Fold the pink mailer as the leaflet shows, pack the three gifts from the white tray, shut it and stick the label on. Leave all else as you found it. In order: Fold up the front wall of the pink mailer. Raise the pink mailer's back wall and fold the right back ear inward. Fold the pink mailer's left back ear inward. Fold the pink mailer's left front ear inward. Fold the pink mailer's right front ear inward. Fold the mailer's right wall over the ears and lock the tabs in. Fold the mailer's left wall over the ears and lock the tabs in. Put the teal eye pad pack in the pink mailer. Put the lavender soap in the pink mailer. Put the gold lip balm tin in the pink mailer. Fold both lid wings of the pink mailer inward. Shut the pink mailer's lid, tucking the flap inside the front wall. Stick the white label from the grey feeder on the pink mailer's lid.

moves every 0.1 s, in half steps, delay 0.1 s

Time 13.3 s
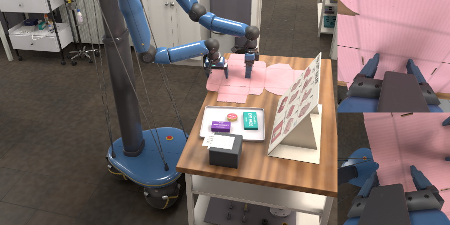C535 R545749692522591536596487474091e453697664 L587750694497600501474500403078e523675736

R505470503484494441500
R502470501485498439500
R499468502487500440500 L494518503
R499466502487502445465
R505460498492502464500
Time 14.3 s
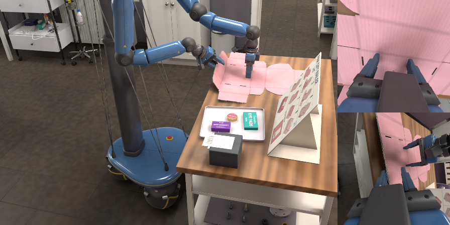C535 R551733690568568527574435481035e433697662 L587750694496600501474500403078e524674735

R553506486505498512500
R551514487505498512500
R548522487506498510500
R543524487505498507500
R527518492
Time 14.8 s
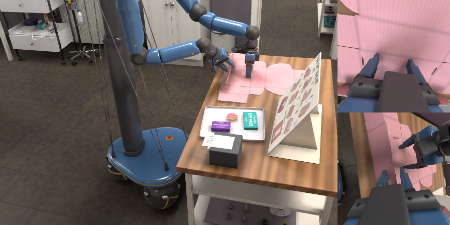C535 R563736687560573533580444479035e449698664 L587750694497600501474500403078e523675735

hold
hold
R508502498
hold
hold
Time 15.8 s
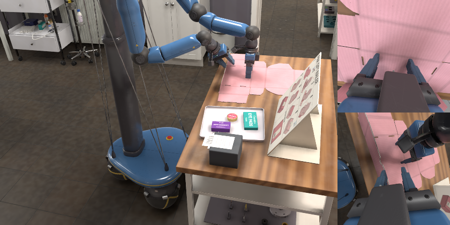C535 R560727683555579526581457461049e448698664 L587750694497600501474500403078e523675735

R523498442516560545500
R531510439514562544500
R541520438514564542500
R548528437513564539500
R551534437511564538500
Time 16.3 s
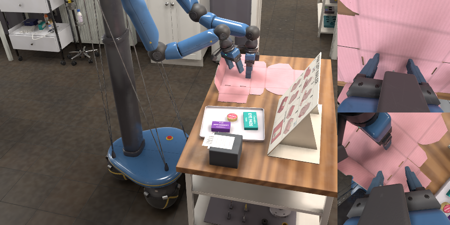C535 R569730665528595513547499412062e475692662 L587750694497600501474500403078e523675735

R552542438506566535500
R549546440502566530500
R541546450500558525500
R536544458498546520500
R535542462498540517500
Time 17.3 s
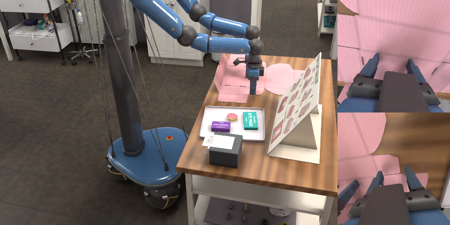C535 R584746647502600506477506403062e506673654 L587750694497600501474500403078e523675735

hold
R504502500
R504504500
hold
hold
R509514500500498500500
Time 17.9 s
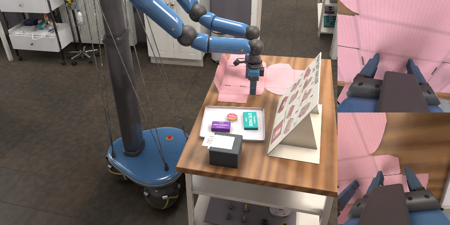C535 R584746647502600506478506403062e506672654 L587750694497600501474500403078e523675735

R512526502
R511522506
R507514508
R504506509
R505506512
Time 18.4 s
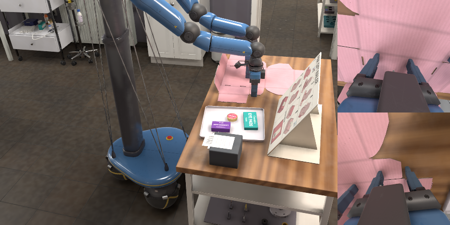C535 R586750648502600506478506403062e510669655 L587750694497600501474500403078e523675735

R505508512
R507508513502500496500
R507506513500500484500
R504504509497502471500
R503504506495502463500
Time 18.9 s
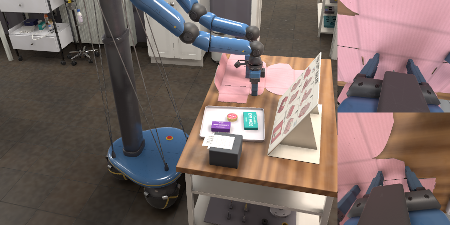C535 R587750649506600504478505402062e506672656 L587750694497600501474500403078e523675735

R503502506494502456500
R503500506496504452500
R504494509521508466500
R505488507547510480500
R506486506560506487500
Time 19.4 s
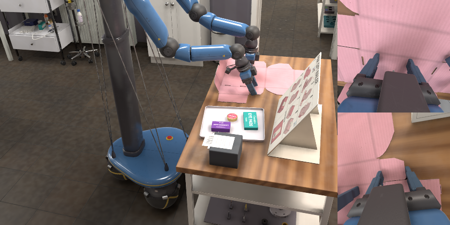C535 R587748649544590505476517404063e483689657 L587750694497600501474500403078e523675735

R503486506562502486500
R503484506562500486500
R504484509557498488460
R508486511535492499460
R510490510513486509460
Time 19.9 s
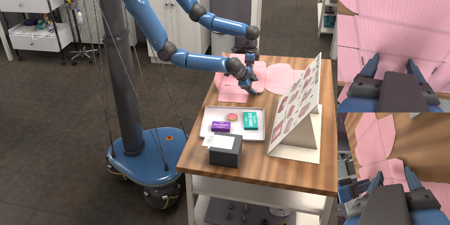C535 R587743649552571547480564426062e484687649 L587750695497600501474500403078e523675736

R512492511505488512460
R510492515503490511472
R513490518498490512500
R518494521490492515500
R522504523477492517500
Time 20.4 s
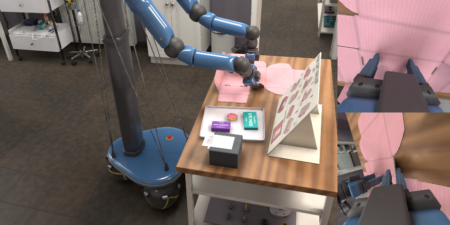C535 R589740653539575553481563425016e494681647 L587750695497600501474500403078e523675736

R521514520464492519500
R517512514452494521500
R511508508444496524496
R509504505439500519500
R507500504442500514500
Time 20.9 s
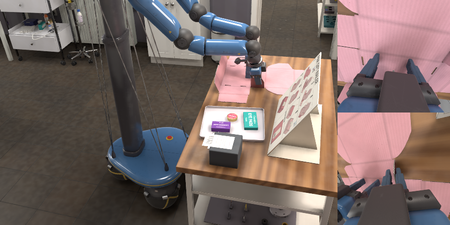C535 R593742657521595524477529407016e503675655 L587750695497600501474500403078e523675735

R504498502463500509500
hold
R502502496
hold
hold
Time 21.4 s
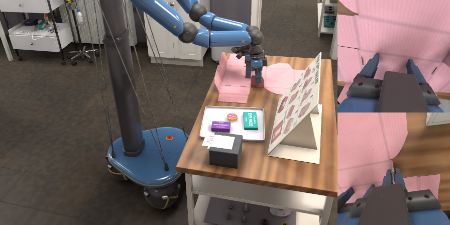C535 R594742658513599497476500403012e507672662 L587750695497600501474500403078e523675735

hold
R503502499500500500497 L492502502
R503502499 L488488505501500503500
L482486508497500489500
L472492514494498474500
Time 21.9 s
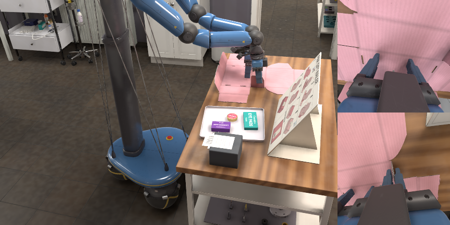C535 R594742658513599497476500403010e507672662 L586748695498600501474500403078e518680738

R496498503500500500497 L463498521492496468500
L473502517493498476500
L487510507497500489500
L500514500
L504516497
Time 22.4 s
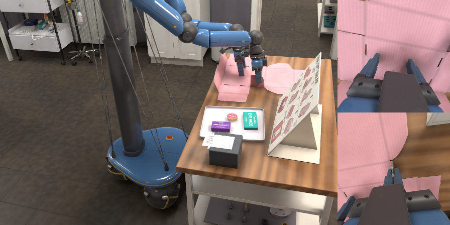C535 R593742658513599497476500403006e507672662 L579749699517598495476500403078e504689746

R498498499 L500518500
R489492503498500499500 L499522502
R479488505499500497500 L499524502
R471486507
R465488510500500500500
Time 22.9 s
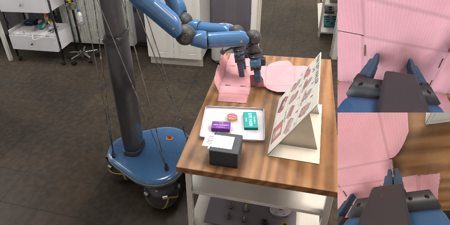C535 R591740658516599496475500403007e501677662 L580750698517599496475500403078e504689746

R459490512498498499500
R457494513498498499500
R454502513500500500500 L501524503
R452508513500500500500
R451516514500498500500
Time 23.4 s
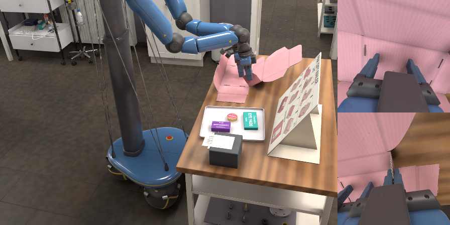C535 R580739661521598495475500403007e487687664 L579750698516599496475500403078e504689746

R454524513499498502500
R459532512499498502500
R466538511500498500500
R473542508500500500500
R482542504
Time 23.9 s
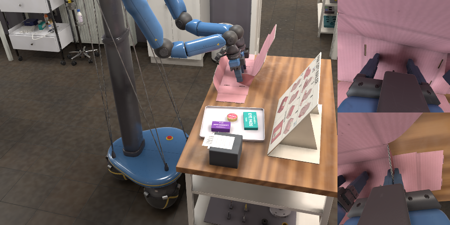C535 R569743664525597494476500403007e475692665 L579750698517598496475500403078e504689745

R493540501501500507500
R501536498
R508532498
R511532497502500505500
R508534498 L498526504501500503500
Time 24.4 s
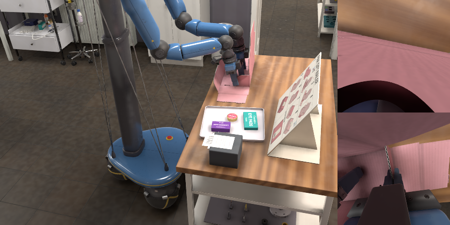C535 R566748665524597494476500403007e473693665 L580750698518598495476500403078e504689745

R509536496
R508534498
hold
hold
L500522504501500503460
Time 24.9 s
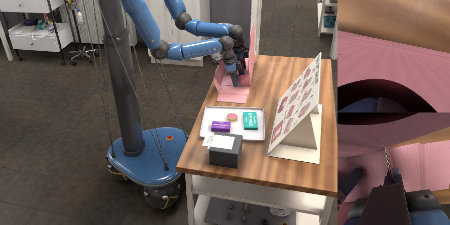C535 R566749665524597494475500403006e474693665 L580750698518598495476500403078e504689746

L500500509501502503460
L500478521498504504460
L517458557485502503500
L530460599469500503500
L540476615457498504460
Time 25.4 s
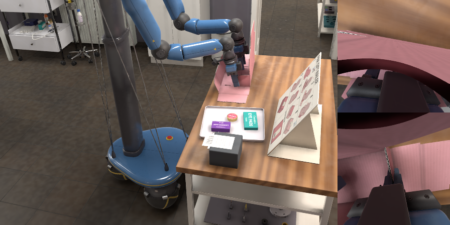C535 R567749665524597494475500403006e474693665 L582742711517597483474488404048e500692754

L550490616450498504460
L562500607446498507462
L574506590449498511500
L577508556458498511500
L574506522466500509500
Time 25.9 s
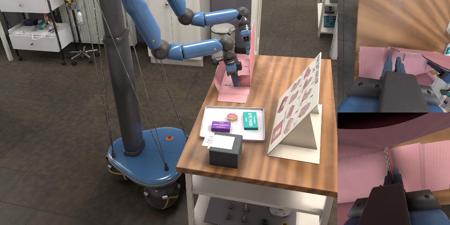C535 R567749665524597494475500403006e474693665 L596741736511581443478446419005e508690767

L569506499474500506500
L562506479486498504500
L547508460
L516506445
L483506452
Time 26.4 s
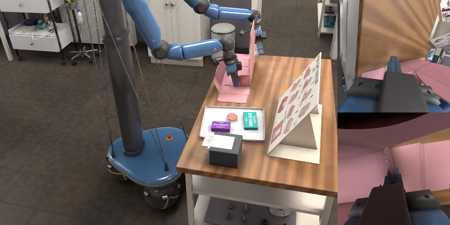C535 R567749665523597494475500403006e474693665 L610741730508571430481433429000e529677769

L456506480500496496500
L442504502505494491500
L437504507518494487500
L438502500531494485500
L437500482540496485500
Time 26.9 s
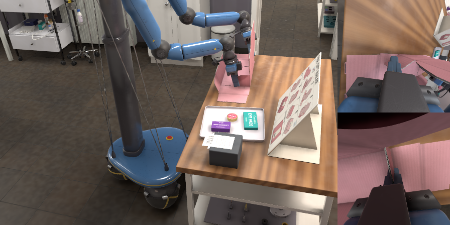C535 R567749665523597494475500403006e474693665 L596741729518577438479442421000e510690767

L437498461547498485500
L452500442550498484500
L474502427550500484500
L499504422543500487500
L520504426535500490500
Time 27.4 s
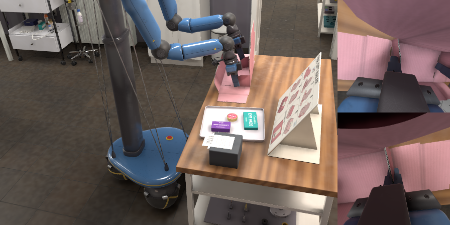C535 R567749665524597494475500403006e474693665 L582740715533592478474486404000e491696760

L531504444521500495500
L531502464507500499500
L500486491503502504500
L465468515501502507500
L442456543501500510500
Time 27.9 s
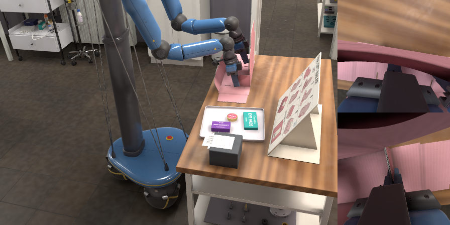C535 R567749665524597494475500403006e474693665 L584737705535593491474501403000e498693752

L430452566501500510500
L426464585501500510500
L426484598503500511500
L423500599
L420512593
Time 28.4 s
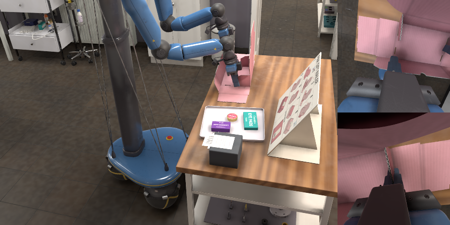C535 R567749665524597494475500403006e474693665 L561727730528596492474500403000e477698765

L432530570
L452548542
L481556517
L511554501
L542536491501500503500
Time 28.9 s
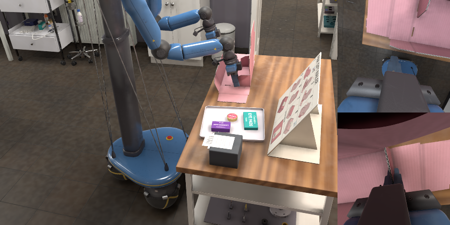C535 R567749665524597494475500403006e474693665 L550739740527596493474500403000e461697771

L565514485502500505500
L575502480502500508500
L575498475502500513500
L568494464504500514500
L556492451504500514500
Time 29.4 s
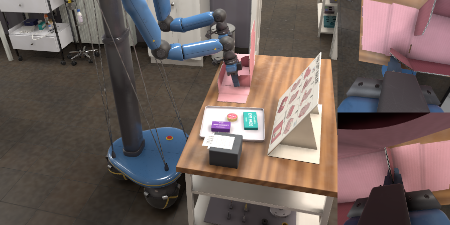C535 R567749665523597494475500403006e474693665 L566740735520598494474500403000e479698765

L538494439503500511500
L521494432502500508500
L498498433
L478500436499500497500
L463504448497500489500
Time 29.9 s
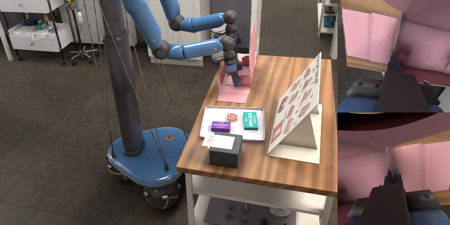C535 R567749665523597494475500403006e474692665 L570738717514599497474501403000e493694756

L455508462495500484500
L461510479494500485500
L474510493496500491500
L489506499498500495500
hold
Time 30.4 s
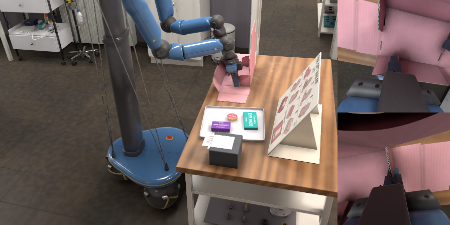C535 R567749665523597494475500403006e475692665 L560739712526596493474500403000e482697761

L504504497
hold
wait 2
L505504498
L506506497
hold
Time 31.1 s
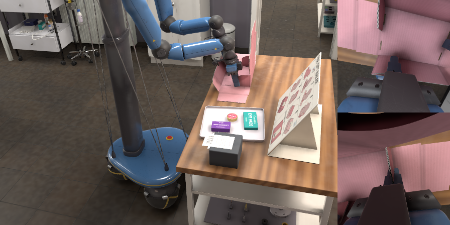C535 R567749665523597494475500403006e475692665 L560739712525596493474500403000e481697761

hold
L528480499506520506500
L548456499513544509540
L548444504517568507540
L536446513520588502540
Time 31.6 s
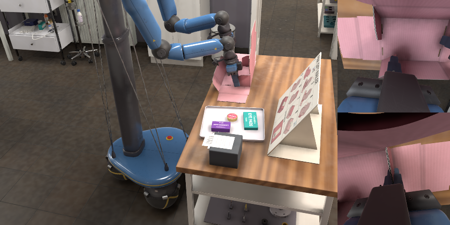C535 R567749665523597494475500403006e474692665 L567731712519598494445506417000e491695756

L528460524520598502540
L522478535520600504540
L517494536520600502540
L510504531516596500540
L506512522512580502500
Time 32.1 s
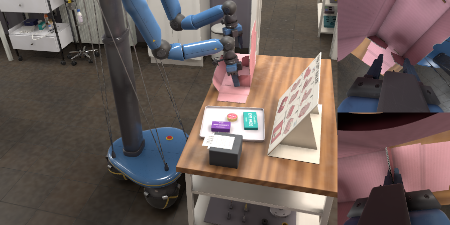C535 R567749665523597494475500403006e475692665 L571725721514599496401514498072e496694756

L505518512510562503500
L505524503505534503500
L507526499503510504500
L516524495503502506500
L525518491504500509500
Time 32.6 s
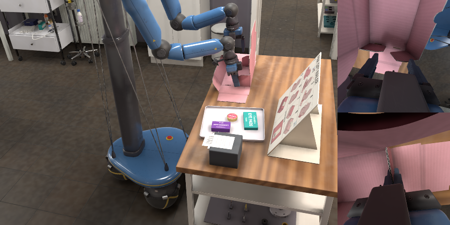C535 R567749665523597494475500403006e475692665 L573730723509600497404510528083e498693756

L530520491503498511500
L533522490503498511484
L529524493502500508500
L522524494502500505500
L512526495
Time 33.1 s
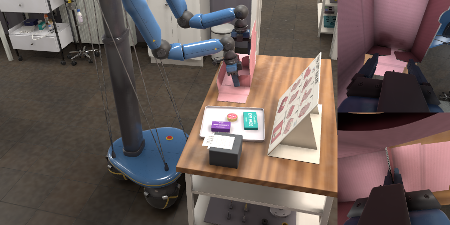C535 R567749665523597494475500403006e475692665 L580733721500600500404500528076e508689752

L504526497
L498526499
L496528500
L496530500
hold
hold
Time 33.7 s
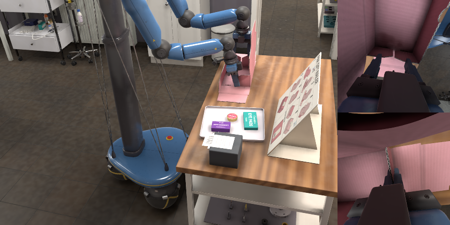C535 R567749665523597494475500403006e475692665 L580734720501600500404501528066e509688752

R499514497501498503520
R499504497
R499502497501500503500
R501500503
R510482519498504492500
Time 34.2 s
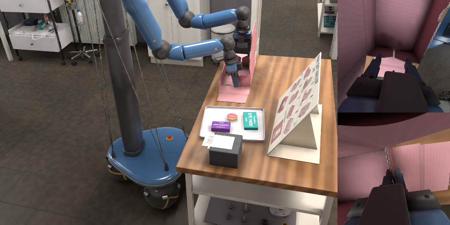C535 R567749664522597494476500403020e475693665 L581734720501600500404501528066e508689752

R521464537496506482500
R532464550494504481500
R543472555495502484500
R553484540499500490500
R552492522501500498474
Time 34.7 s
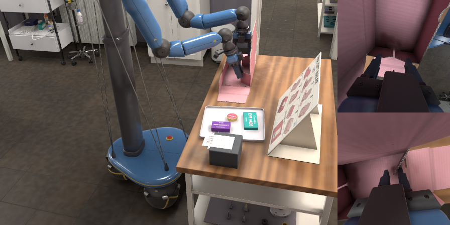C535 R576741676536593490473500404026e477691669 L581734720501600500404501528067e508689752

R513480498501500503500
R466464479501500507500
R427454471502500508500
R403450470504500509500
R389466462503500511500
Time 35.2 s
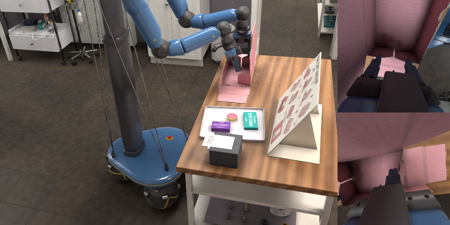C535 R567731673532594491472500404000e474693668 L581734720501600500404501528067e508689752

R384484454501500510500
R381500455501500507500
R384512462
R406532476
R438550489
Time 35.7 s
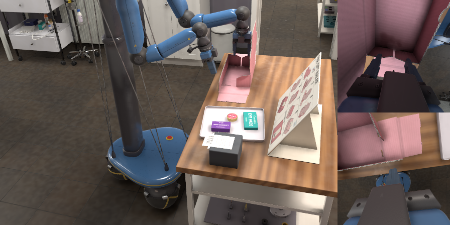C535 R533731662527596493473501404000e441698663 L581734720501600500404501528067e508689752

R476554494
R511550492
R542534486501500503500
R562514482502500505500
R571502482501500510500
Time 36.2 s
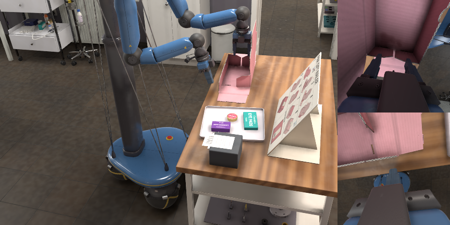C535 R535741660526596493473500404000e439698664 L581734720501600500404501528067e508689752

R576496487502500513500
R574492502504500514500
R571490516505500512500
R561492534503500511500
R550494550502500508500
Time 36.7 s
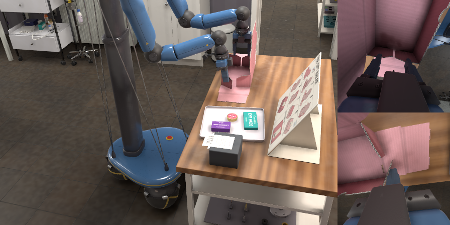C535 R555739662514599496473500404000e469694664 L581734720501600500404501528067e508689752

R530498562501500503500
R512502570499500497500
R494504565
R483504552
R496486523
